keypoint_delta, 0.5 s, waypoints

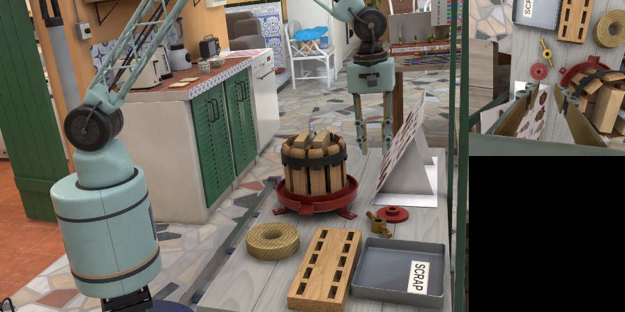R 342 476 1312, 2 100 -1, -93 2 37, 42. Base. Camera 690, -4 33 94, 99 13 0

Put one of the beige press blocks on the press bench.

R416390580495502501495499501 B500500500
